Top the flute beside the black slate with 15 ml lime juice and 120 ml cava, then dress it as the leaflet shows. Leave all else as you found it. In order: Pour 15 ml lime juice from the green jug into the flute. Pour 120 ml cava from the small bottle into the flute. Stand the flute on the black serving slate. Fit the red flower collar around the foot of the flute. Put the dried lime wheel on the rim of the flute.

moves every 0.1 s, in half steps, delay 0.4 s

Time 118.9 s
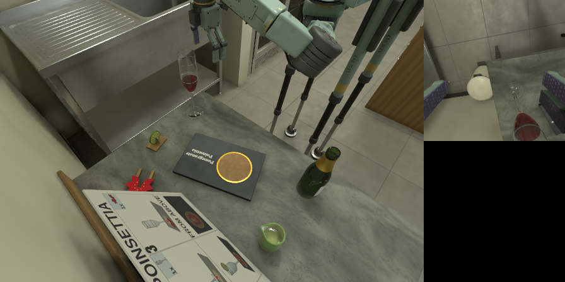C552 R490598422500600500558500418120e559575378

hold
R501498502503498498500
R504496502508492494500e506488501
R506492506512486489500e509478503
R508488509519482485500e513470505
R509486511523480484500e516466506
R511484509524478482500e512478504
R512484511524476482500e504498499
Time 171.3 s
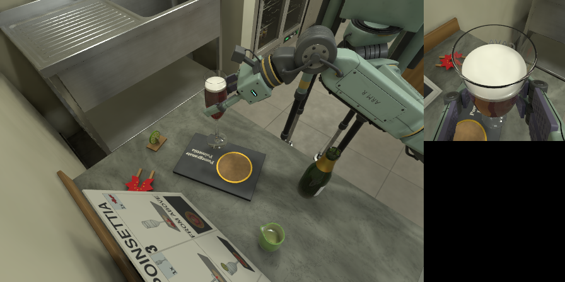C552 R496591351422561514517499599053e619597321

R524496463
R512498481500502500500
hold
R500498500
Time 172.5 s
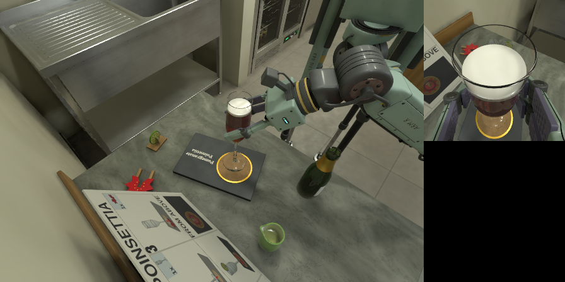C552 R507591333422561514518499598053e630604323

R500518500
R500510500
hold
hold
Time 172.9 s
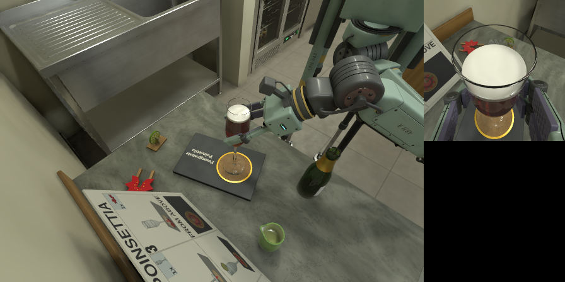C552 R507596334422561513517500599053e631607323

hold
R500504500500500500525
hold
hold
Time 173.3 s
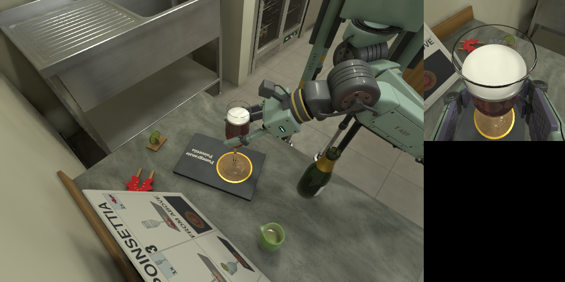C552 R507598334422561513517500599053e632608323

hold
hold
hold
hold
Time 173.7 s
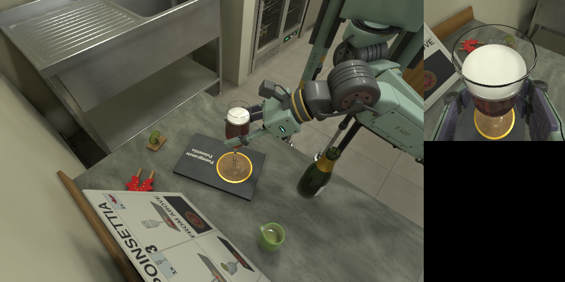C552 R507598334422561513517500599053e632608324

hold
hold
hold
hold
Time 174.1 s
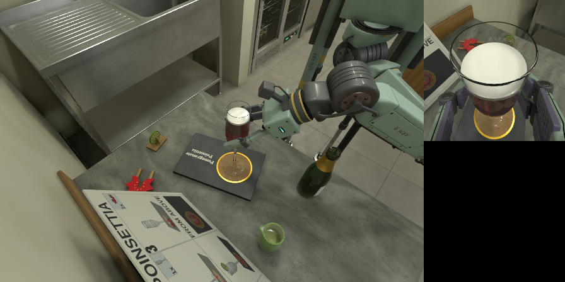C552 R507598334422561513517500599066e632608324

hold
R518494496
R539488492501502498500
R560484498501508498500
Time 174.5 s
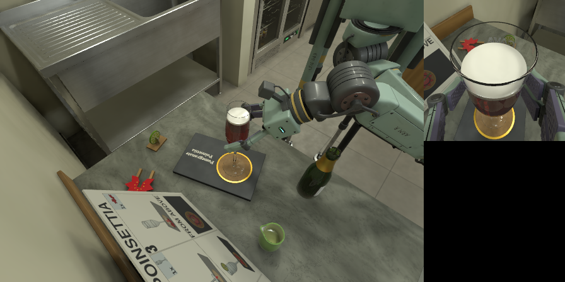C552 R507598334422561513517500599078e632608324

R571486512501516498500
R573492533500526500500
R568500550500534500500e523538513
R563504556500536500500e514536511
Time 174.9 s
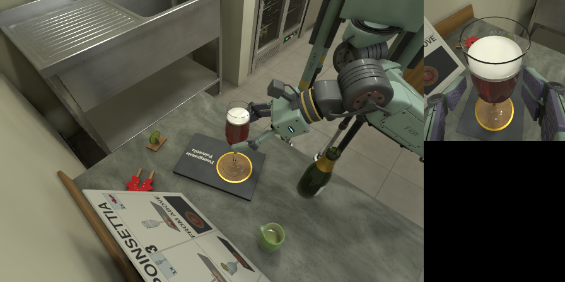C552 R512596333422561514518500598078e635608324

R557502554501534498500e511528509
R549500545501528498500e505518506
R533500533501520498500
R517500518500512500500
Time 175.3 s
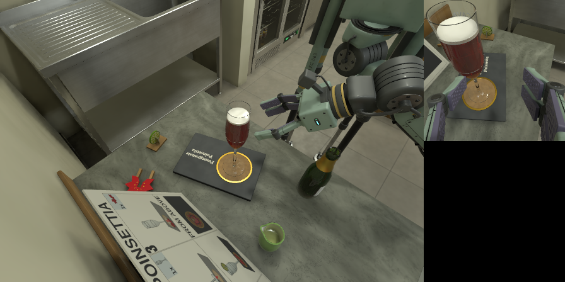C552 R528595341426561529537500593078e642614327

hold
hold
hold
hold
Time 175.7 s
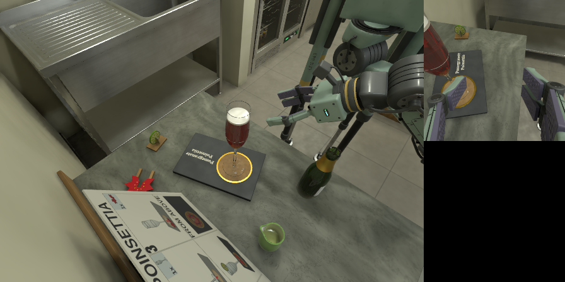C552 R537595349433561541552500585078e644619329

hold
B500497500
B499493499
B499488498
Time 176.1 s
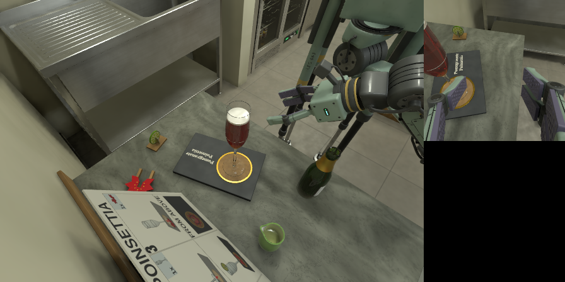C552 R537595349433561542553500585078e644619329

B499483497
B499478497
B498474497
B498470497
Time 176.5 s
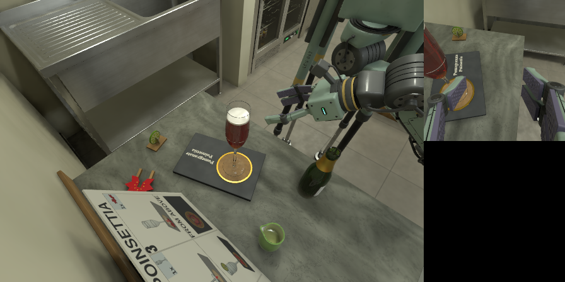C552 R535595350433561542553500585078e643619330

B498467496
B498464495
B497462495
B497460495
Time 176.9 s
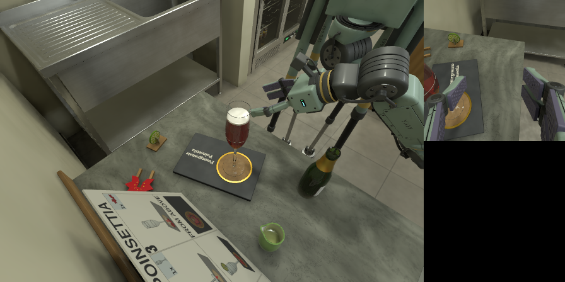C552 R526595357434561543554500584078e634619335

B497457495
B497456494
B497457494
B498458494
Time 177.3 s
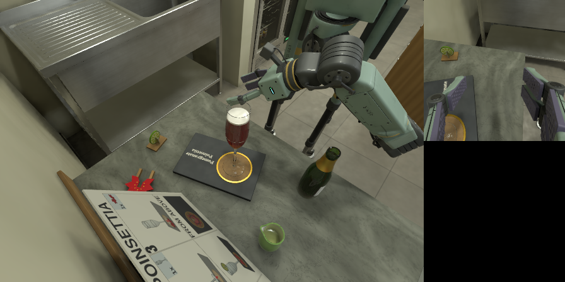C552 R512595368434561544555500583078e620619344

B498459495
B497460495
B497461495
B498464495
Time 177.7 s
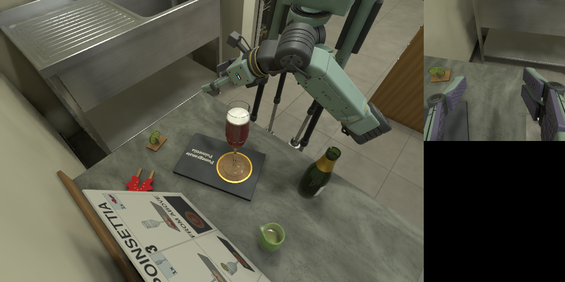C552 R495595382435561545557500582078e603619356

B498467496
B498471496
B498474497
B499479497
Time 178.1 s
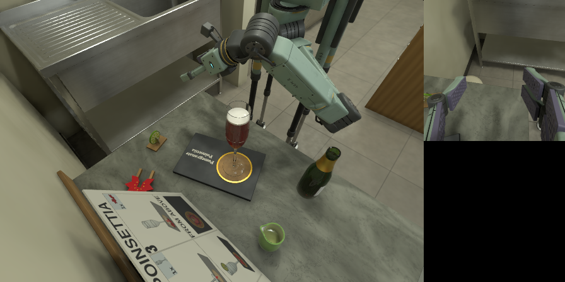C552 R480595394436561546558500581078e587619367

B499484498
B499489499
B500493499
hold
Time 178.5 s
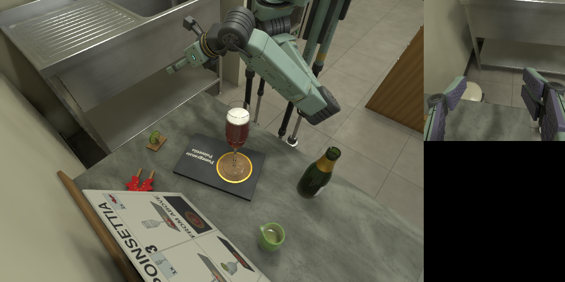C552 R469595403436561547559500581078e576619375

hold
hold
hold
hold
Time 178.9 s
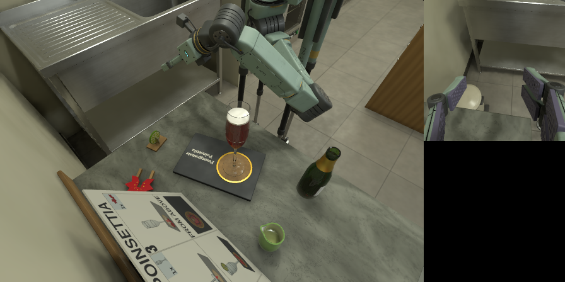C552 R465595406436561547559500581078e571619378

hold
R491508492497506498500
R478516483493514496503
R465524470490520493500
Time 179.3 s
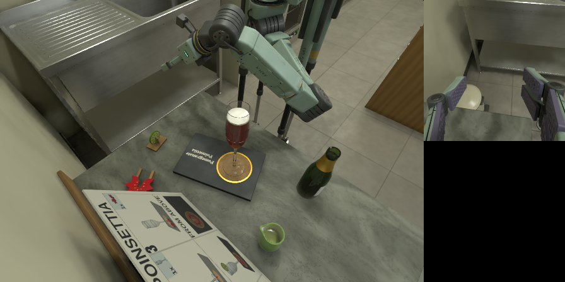C552 R465595406436561547559500581078e571619378

R455530459486526493505
R451532451481530492500
R452532446481530492503
R452530439478528493500
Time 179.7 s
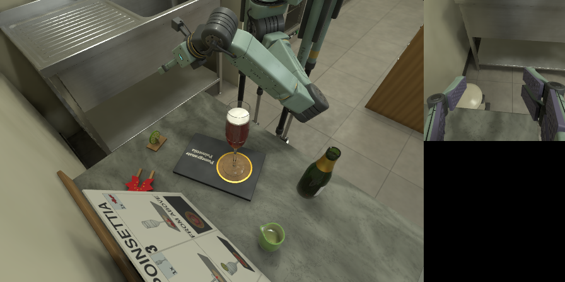C552 R462597403441564549565501576080e567618377

R453528433477528495503
R454528429476528493500e438444495
R456526425476526493504e445430497
R462524420474526495500e450420503
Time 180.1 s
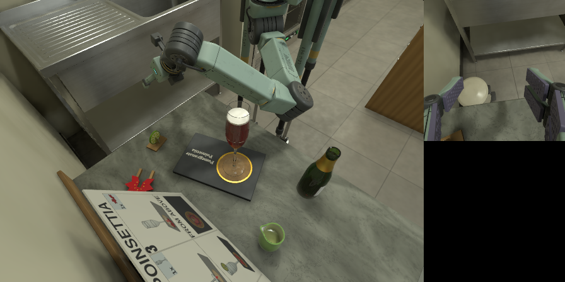C552 R452604392456573552580506560086e553613373

R466524413473524494504e444434509
R472526407471524493500e442440515
R476526405470524495504e443444517
R484526398470522495500e439456520
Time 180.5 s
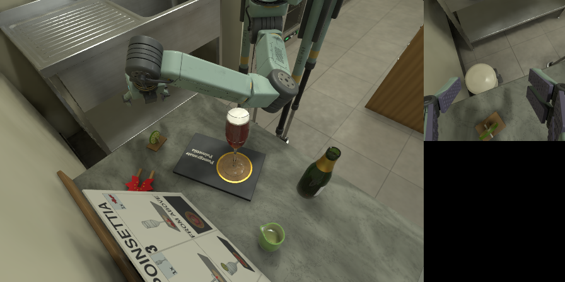C552 R442610377471583547591510540092e539601372

R491528398470520495504
R499530396469520492500
R506532396468520491503
R515534397466518490500
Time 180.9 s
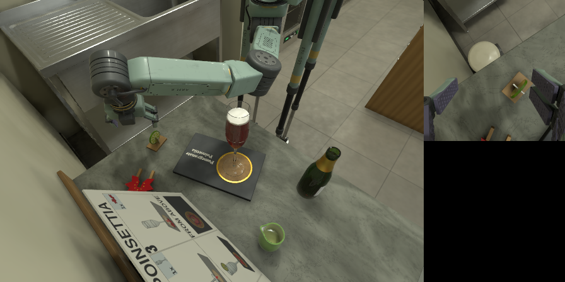C552 R436616357483593534597511519099e525587375

R520532405469516489500
R520524427476512489500
R514518449483508493500
R509510472491504496500
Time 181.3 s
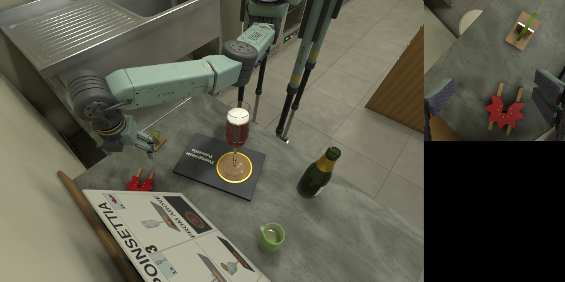C552 R437622335493598516600507502105e511583380

hold
hold
hold
R501512498497500501500
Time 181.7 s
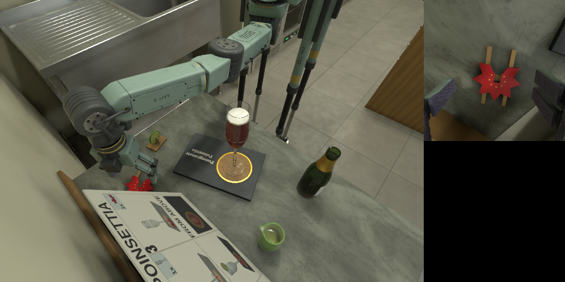C552 R441627321499600502600501493105e503583384

R501524498
R501534498
R501538498
R501536498
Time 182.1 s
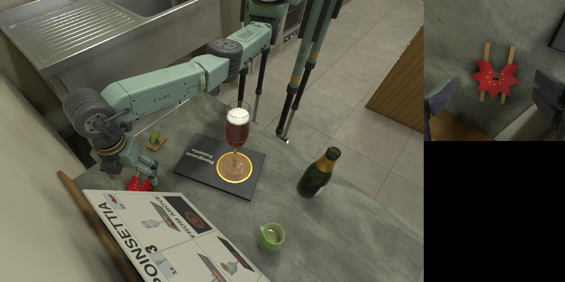C552 R441627321500600500600500493105e502583384

R500528500
R500514500
hold
hold
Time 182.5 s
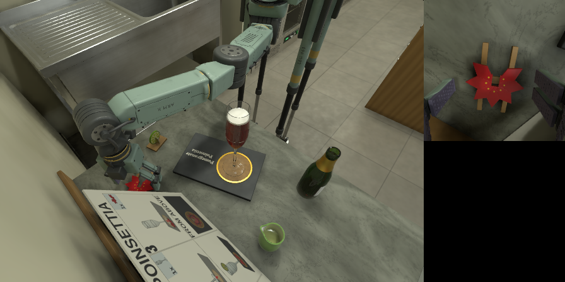C552 R441635320500600500600500493105e507586381

R500500500498500499476
hold
hold
hold
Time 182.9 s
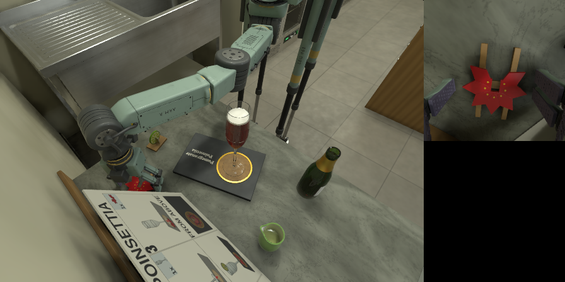C552 R441637320500600500600500493105e508588381

hold
hold
hold
R500500500500500500492
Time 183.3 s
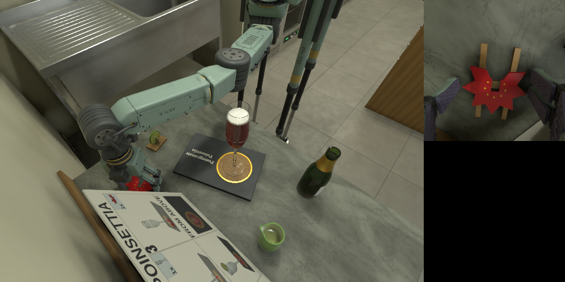C552 R441637320500600499600500493091e508588381

hold
hold
hold
hold
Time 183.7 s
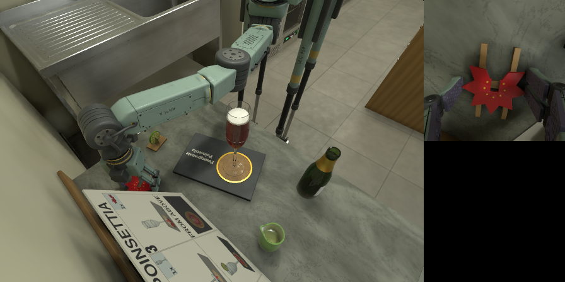C552 R441637320500600499600500493086e508588381

R501492498500498500500
R501484496500492500500
R499484497500482500500
R499490497500470500500
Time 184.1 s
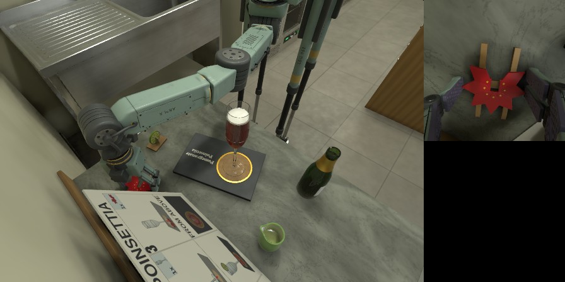C552 R441637320500600499600500493085e508588381

R499496497499454502500
R500498500499438502500
R500498500500428500500
R500500500500418500500
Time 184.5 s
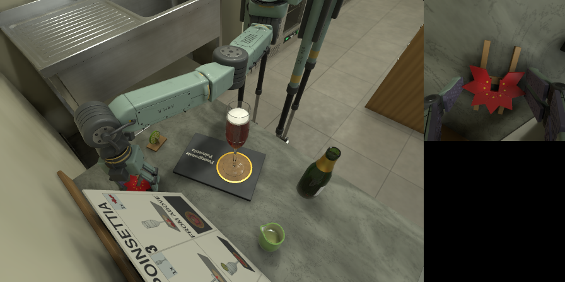C552 R441635320500600499600500503085e506587381

R499500502499414502500
R500500500499414502500
R500500500501412503500
R500500500502412501500
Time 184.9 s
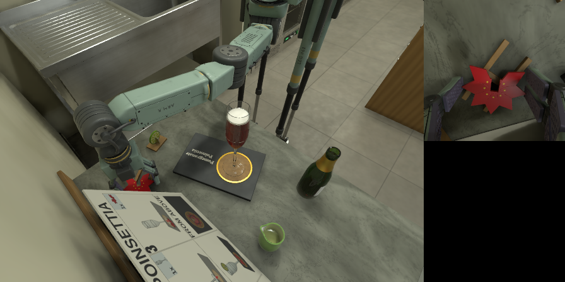C552 R441634320500600499587500549085e506586382

R500500500500412500500
R500500500500412500500
R500500500499410502500
R500500500499410502500
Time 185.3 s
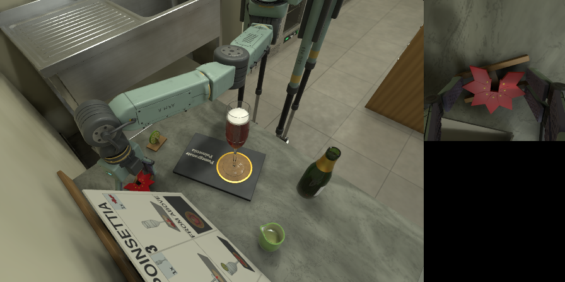C552 R441635320500600499540501592085e507586381

R500500500500414500500
R500500500500414500500
R500500500500414500500
R500500500499414502500
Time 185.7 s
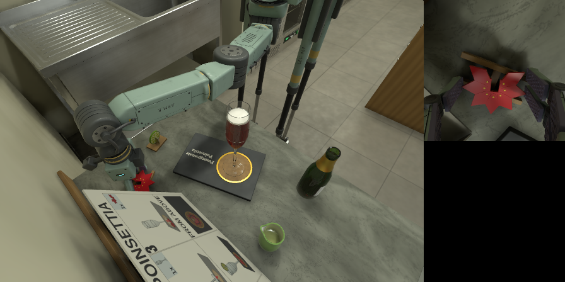C552 R441634320500600498474502597085e507586381

R500500500499422502500
R500500500500430500500
R501502498500444500500
R501506498500458500500
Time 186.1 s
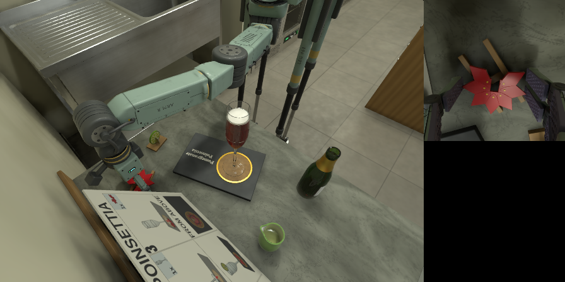C552 R441634320501600499422501562085e506586382

R502510497500472500500
R499512497500480500500
R498512499500490500500
R500508500
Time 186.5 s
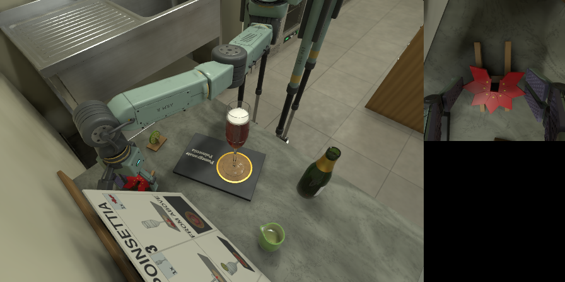C552 R441635319501600498402501519085e506586382

hold
hold
hold
R500502500500500500517
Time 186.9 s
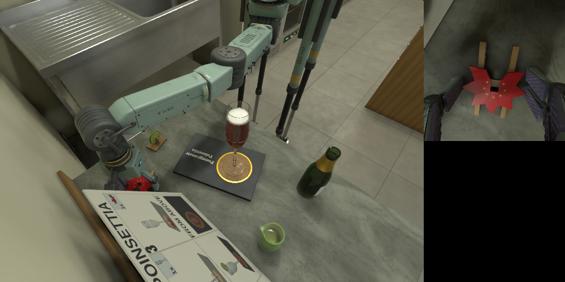C552 R441637319501600499400501507085e505587382

hold
R500500500
hold
hold
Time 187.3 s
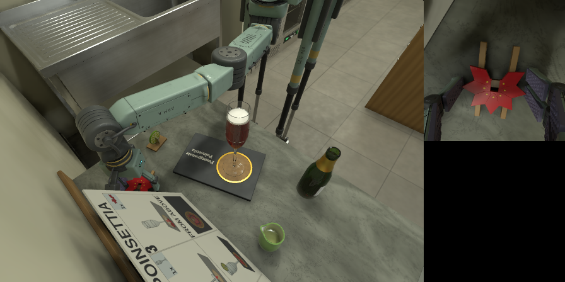C552 R441637319501600499400501507086e506587382

hold
hold
hold
R500480500
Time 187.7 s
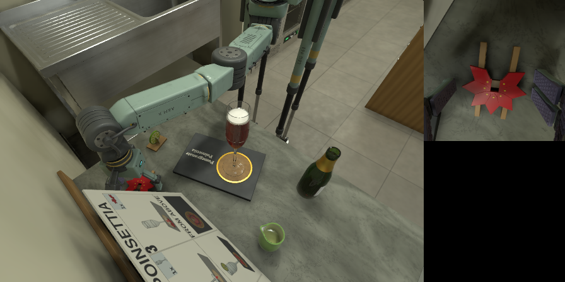C552 R441637319501600499400501507102e506588381

R498458499497500501497
R496438492488506507500
R496438488480514513495
R495448489473516516500
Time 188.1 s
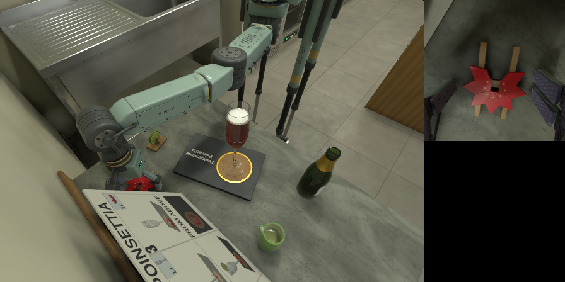C552 R441637319501600499400501507102e506588382

R495466497473518516497
R495478504473520518500
R498486506475520520497e590506480
R502492508475520520500
